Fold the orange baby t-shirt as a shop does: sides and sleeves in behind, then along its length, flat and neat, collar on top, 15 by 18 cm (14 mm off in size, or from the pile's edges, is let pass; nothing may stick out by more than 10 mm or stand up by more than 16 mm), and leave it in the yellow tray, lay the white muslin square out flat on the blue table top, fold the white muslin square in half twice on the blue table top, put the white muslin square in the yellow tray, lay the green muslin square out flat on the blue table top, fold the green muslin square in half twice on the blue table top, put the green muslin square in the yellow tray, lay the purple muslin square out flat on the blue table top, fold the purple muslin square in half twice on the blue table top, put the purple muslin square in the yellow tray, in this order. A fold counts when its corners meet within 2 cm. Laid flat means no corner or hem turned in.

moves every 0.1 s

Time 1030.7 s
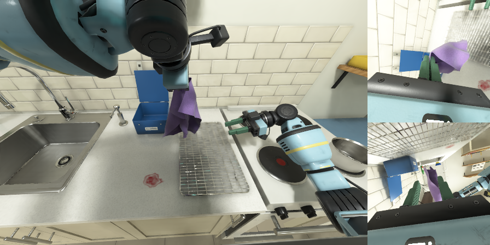C540 R546588345405531496504500400041e609596275 L500532340514563576503577436002e416506289 E497540

hold
hold
hold
hold
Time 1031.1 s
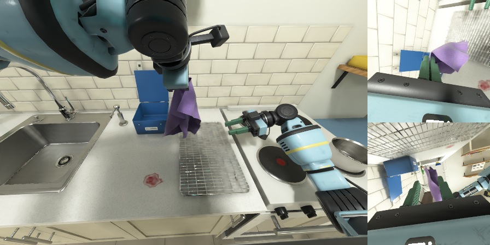C540 R546588345405531496504500400041e609596275 L500532340514563576503577436002e416506289 E497540

hold
hold
hold
hold
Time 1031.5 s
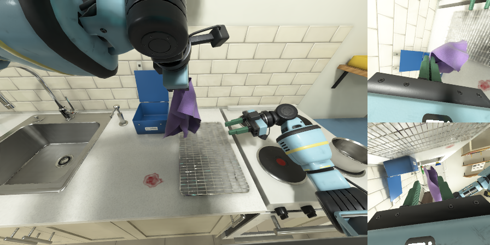C540 R546588345405531496504500400041e609596275 L500532340514563576503577436002e416506289 E497540

hold
hold
hold
hold
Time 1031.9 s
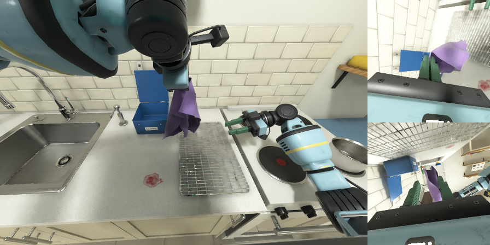C540 R546588345405531496504500400041e609596275 L500532340514563576503577436002e416506289 E497540

hold
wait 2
Re507493500
Re515486499
Re518482499
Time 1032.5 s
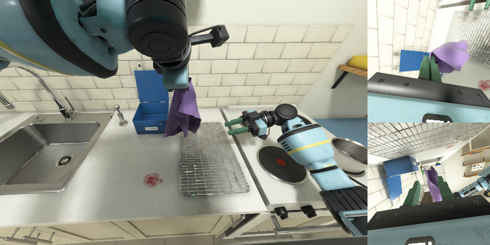C540 R546588345405531496505500400041e612593275 L500532340514563576503577436002e416506289 E497540

Re517481500
Re516481500
Re514481500
Re513481501
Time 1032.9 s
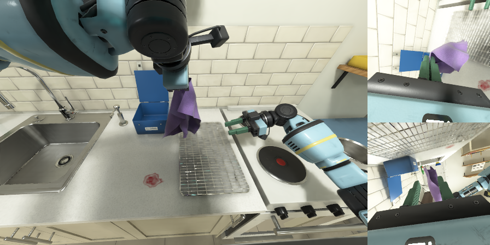C540 R546588345405531495505500400041e619585275 L500533340513563576503577436002e416507289 E497540

R501499501e512480501
Re510481502
Re509481502
Re507482502
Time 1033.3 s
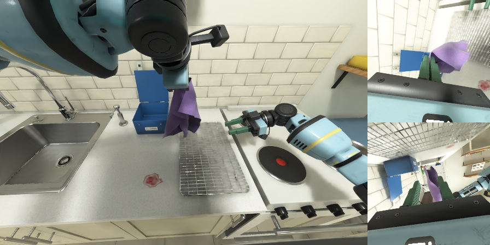C540 R546588346405530495505500400041e623577275 L500532340513563576503577436002e416506289 E497540

hold
hold
R500501500500500499500
hold
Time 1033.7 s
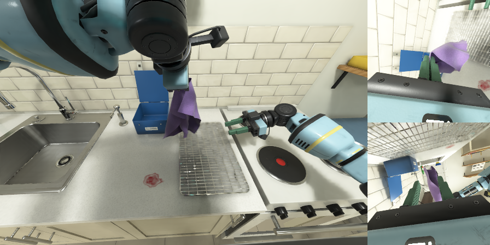C540 R546588346405531495505500400041e624574276 L500533340514563576503577436002e416507289 E497540

hold
hold
hold
hold
hold
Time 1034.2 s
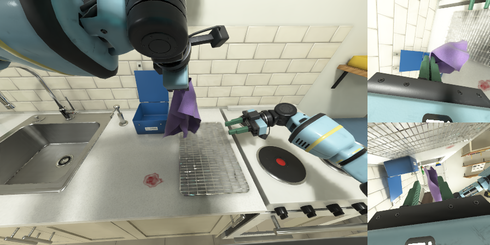C540 R546588346405531496505500400041e624574276 L500533340514563576503577436002e416507289 E497540

R497499500501501502500 L500498500
R494499500502503503500 L500497501
R491499500503504504500 L499495501
R490498501503504506500 L499494501
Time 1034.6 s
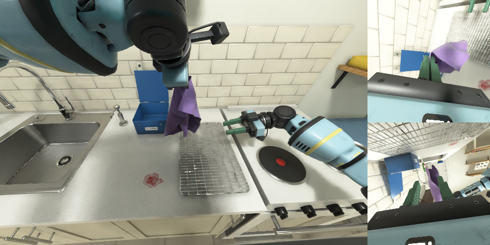C540 R543588346404526500500503400041e625576274 L500531340514563576503577436002e416506289 E497540

R489497501503505507500 L498493501
R487497500504506507500 L498493501
R486496501504506507500 L498492501
R485496501504506508500 L499491501
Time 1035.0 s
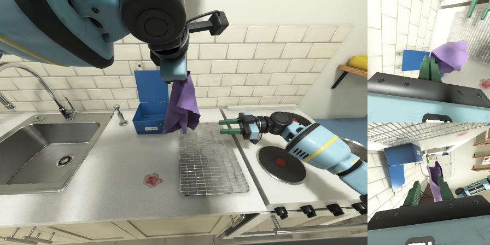C540 R537586346402516510492508401041e625580272 L499528340513563576503577436002e416505288 E497540

R484496501505507509500 L499491501
R484496501505508509500 L498490501
R484496500505508509500 L498490501
R484496500505507509500e491523492 L498490501
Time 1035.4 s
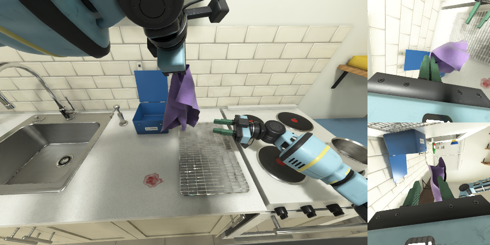C540 R530584346402501521479513403041e623586268 L498524341514563576503577436002e416504287 E497540

R485497501504507509500e487527492 L498491501
R486497501504507508500e485528491 L498491502
R486496500505507508500 L498491501
R487496500504506508500 L499493501
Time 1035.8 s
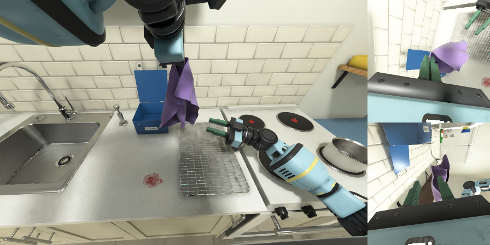C540 R524582346406488530468516407041e617597265 L497520341514563576503577436002e416503286 E497540

R488497500503505507500 L499493501
R490498501503505506500 L499494501
R492498500503504505500 L499495500e499496497
R494498500502503503500 L499496500e499496497
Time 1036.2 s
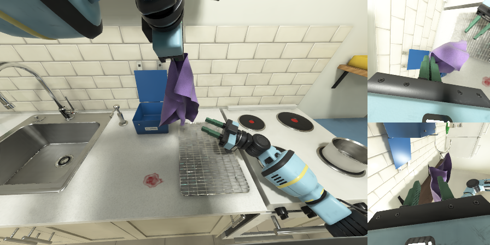C540 R521581347409479536461517410041e612604262 L497517341514563576503577436002e416502286 E497540

R497499500501502502500
hold
L500500501
R500499500
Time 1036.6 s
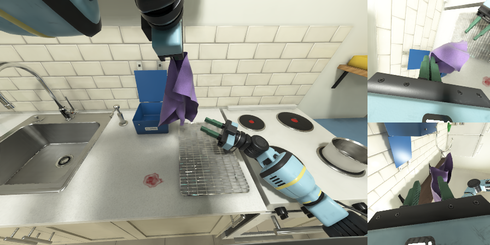C540 R520581347410477537459517410041e610605262 L497517341513563576503577436002e416501285 E497540

hold
hold
hold
hold
hold
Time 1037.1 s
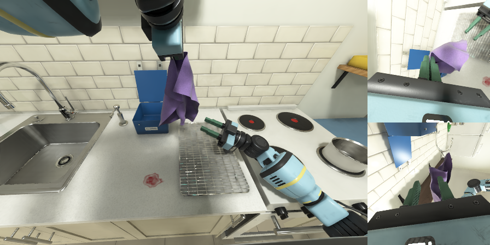C540 R520581347410477537459517410041e610605262 L497517341514563576503577436002e416501285 E497540

hold
hold
hold
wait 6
R497500501500500500496
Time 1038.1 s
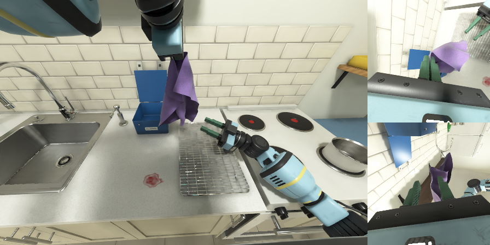C540 R520581347410478537459517410041e610605262 L497517341514563576503577436002e416501285 E497540

R493499501500500500491
R489498502
R488497502500500500496
R487497504
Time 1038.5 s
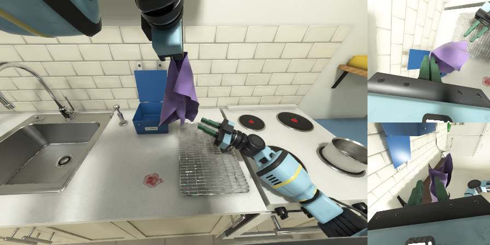C540 R516580347410477537459517410028e608605264 L497517341513563576503577436002e416501285 E497540

R486497504500500500497
R485497504
R485496505
R486497505
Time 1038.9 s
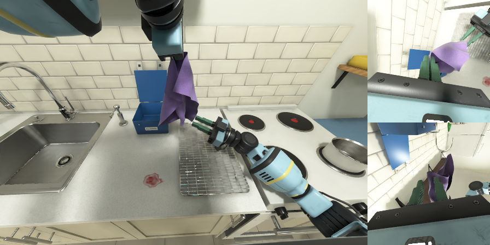C540 R510579349410477537459517410025e605605268 L497517341513563576503577436002e416501285 E497540

R488497504500500500497
R491497504
R493498503
R496499502
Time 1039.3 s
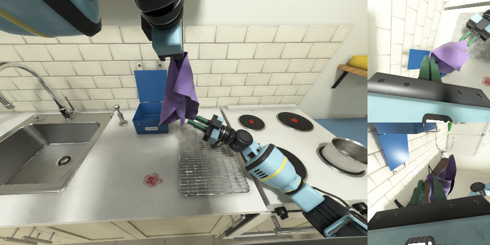C540 R506578351410477537459517410022e602605271 L497517341513563576503577436002e416501285 E497540

hold
hold
hold
R500500500500500500496
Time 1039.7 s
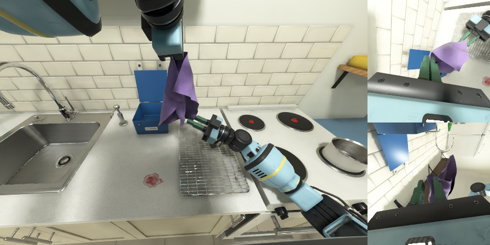C540 R505578351410477537459517410021e602605271 L497517341514563576503577436002e416501285 E497540

hold
hold
hold
R500500500500500500493
hold
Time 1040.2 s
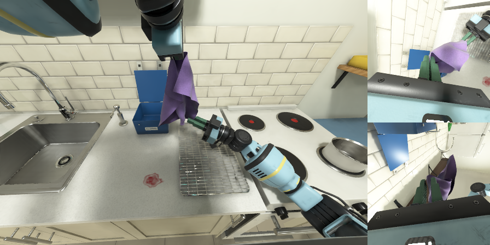C540 R505578351410477537459517410011e602605272 L497517341514563576503577436002e416501285 E497540

hold
hold
R500500499500500500496
hold
R500500500
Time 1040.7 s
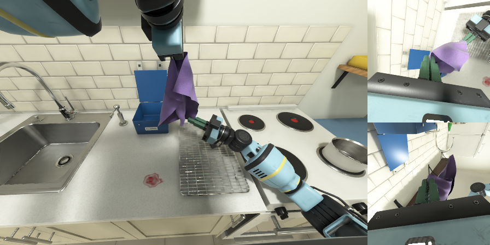C540 R505578351410477537459517410004e602605271 L497517341514563576503577436002e416501285 E497540

hold
R500500500500500500495
R500500500
hold
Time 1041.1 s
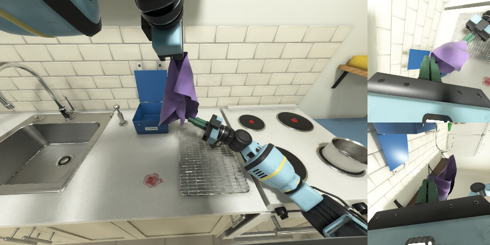C540 R505578351410477537459517410002e602605271 L497517341514563576503577436002e416501285 E497540

hold
hold
hold
hold
hold
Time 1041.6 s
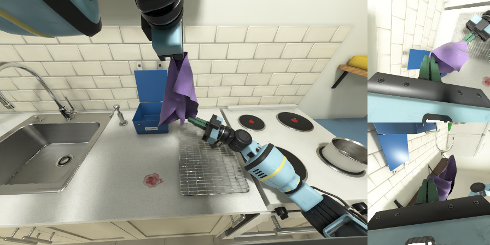C540 R505578351410477537459517410002e602605271 L497517341514563576503577436002e416501285 E497540

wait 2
R500499499502499499500 L497501500
R500497498505498498500 L495501500500501499500
R500496498506497498500 L494501500
R500496498506497498500 L493501500
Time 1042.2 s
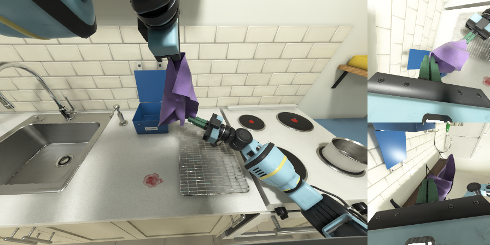C540 R505577350408477533462523410002e601604272 L495517341515563576503577436002e414502285 E497540

R500496498507497497500 L492501501500501499500
R500496498508496496500 L492502501
R500495498508496496500 L491502500500501499500
R500495498509497496500 L490502500500502499500
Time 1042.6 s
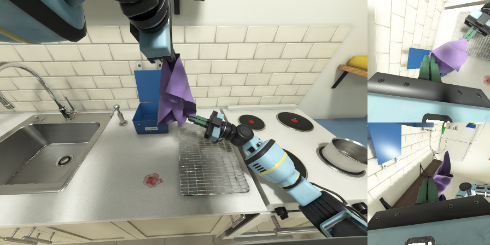C540 R505575350406478527467533412002e601603274 L492518342516563576503577436002e410504285 E497540

R500495497509497496500 L490503500
R500494497510497496500 L489503501500501499500
R501493498510497495500 L490503501500502499500
R501494498510497494500e505489508 L489503501500502499500
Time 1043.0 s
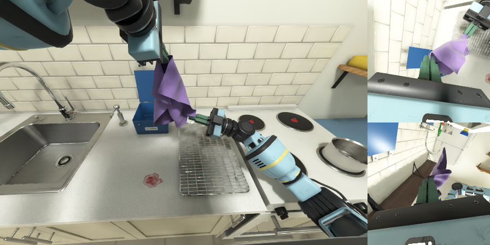C540 R505573348404481520473547416002e601601276 L488519342519563576503577436002e404506284 E497540

R500494498511498494500 L489504500500502499500
R500493498511498494500 L489505500500502498500
R500492498511498493500 L489505501500502498500
R501492499511499493500 L489505501500502498500
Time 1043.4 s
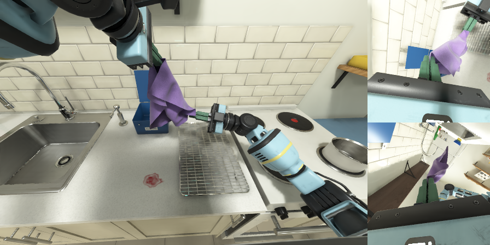C540 R506570348402488514482564425002e603597279 L483521342523562575503576436002e398510283 E497540

R502492499512500493500 L490505501500502498500
R502492500512501492500 L491506501500502498500e488506495
R501491500513501492500 L492506501501502498500e488506495
R501491500513502491500 L492506501501502498500e488507496
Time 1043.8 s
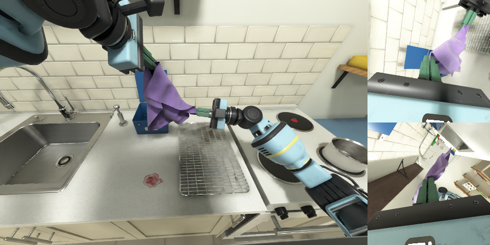C540 R506566347401497513489578438002e605592282 L478523343527561574503577436002e393513281 E497540

R502491501514503491500 L493507501500503498500
R503490502514504491500 L495507501500503498500
R503491501513505490500 L497508502500502498500
R503489501513505490500 L498507502500503498500
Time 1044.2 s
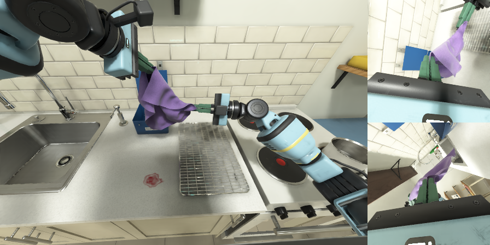C540 R507563348402506518497589454002e609586283 L476526343531560574503577436002e389517280 E497540

R503488502512506491500 L499508501500503498500
R503488503510507491500 L500509501500503497500
R504487502508508491500 L501509502500502497500
R504487502507509492500 L501509502499503497500
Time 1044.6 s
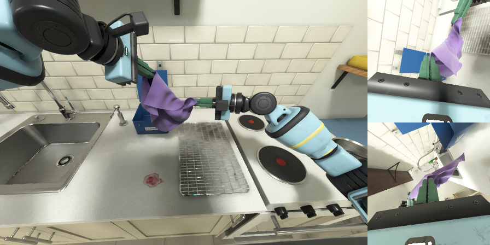C540 R508558349406517531507595470002e614577285 L476530344537559572503577436002e387521280 E497540

R504486503507510492500 L501509501499503497500
R505485503508512493500 L501510501499503497500
R505484503508513493500 L501511501499503497500
R505484503508513494500 L501511502499503497500
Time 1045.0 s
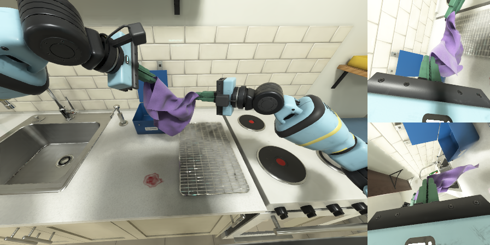C540 R510552350415522548513597479002e617569285 L477535345543558569504575434002e384525280 E497540

R505483503508513495500e500491504 L501511502499503497500
R505482502507513496500 L501512501498503497500
R505482502507512497500 L501512501498503497500
R505482502506512497500 L502511501498503498500e497505499
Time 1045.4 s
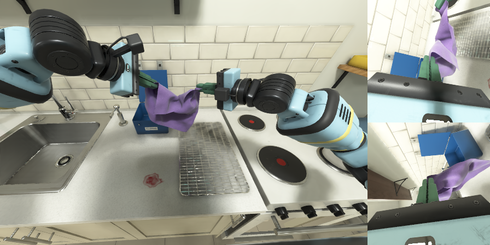C540 R513544351427520566516598487002e616566287 L477539345548558566504573432002e383529279 E497540

R506483502505511498500 L502512501498503497500e498505499
R505482502504511498500 L501511501498502497500
R505483501502511499500 L501512501498502497500
R505485501501511500500 L501513501498503498500
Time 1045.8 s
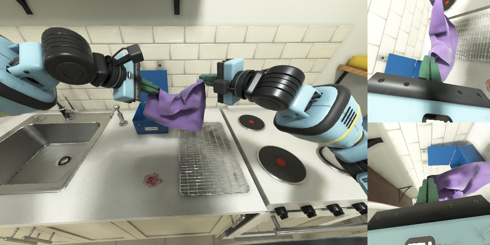C540 R515537352438518577517598490002e613564290 L478544346552558563504571430002e382532279 E497540

R505484501500511500500 L502512501498503498500
R504485500500511500500 L502511501498503497500
R504485500500511501500 L502511501498502497500
R504486500499511501500 L502510501498502498500
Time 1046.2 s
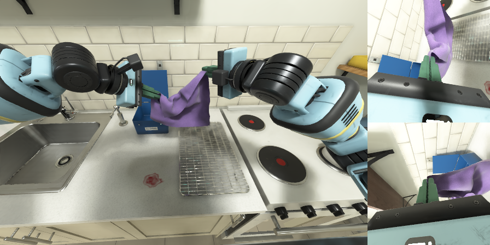C540 R517530352453518586514598487002e607561294 L479550346558557558504569428002e381536279 E497540

R504486500498510501500e488486509 L502510501498502498500
R504488500498510502500e489486508 L502510501498502498500
R504488500498509502500 L501509501498502498500
R503490500498509502500 L501509501498502498500
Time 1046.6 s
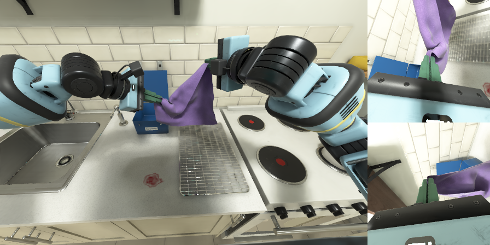C540 R519525352466519592509598483002e602556298 L479554347561558555504567425002e381539279 E497540

R503489500499508502500 L502507500498502498500
R503490499499507501500 L502507500
R504491499498507501500 L502506500499502499500
R503492499499506502500 L501506500499502499500
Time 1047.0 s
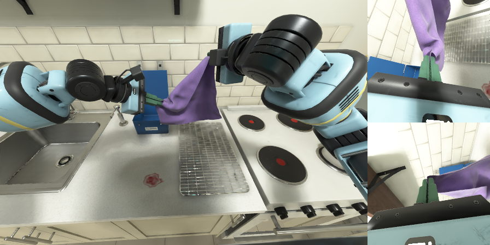C540 R520520352476521595505598480002e598552301 L480557347564557552503565424002e380541280 E497540

L500503501499501499500
R500499500500501500500 L500501501
hold
hold
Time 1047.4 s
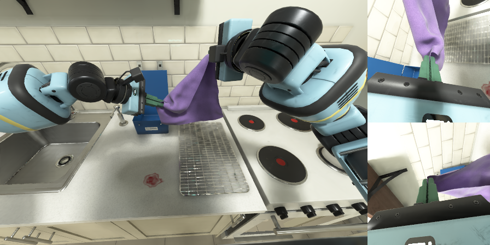C540 R521519352478521595503598480002e597551302 L480558347565557551503564423002e381542280 E497540

hold
hold
hold
hold
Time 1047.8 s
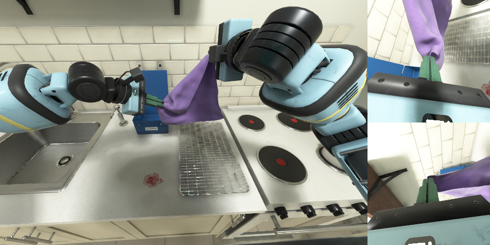C540 R521519352478521595503598480002e597551302 L480558347565557551503564423002e381542280 E497540

hold
hold
hold
hold
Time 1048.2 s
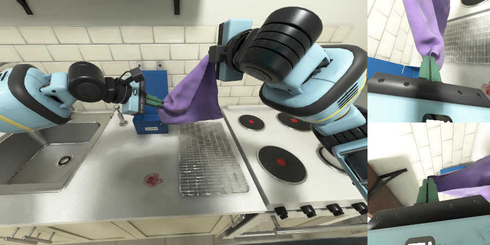C540 R521519352478521595503598480002e597551302 L480558347565557551503564423002e381542280 E497540

hold
hold
hold
hold
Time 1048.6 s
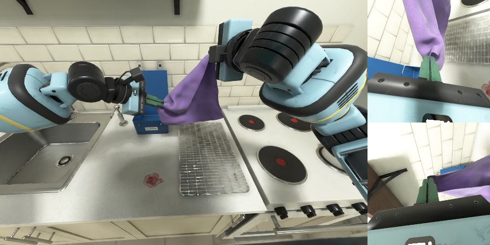C540 R521519352478521595503598480002e597551302 L480558347565557551503564423002e381542280 E497540

hold
hold
L500501500499500499510
L500502500498501499508
L500503500497501499500
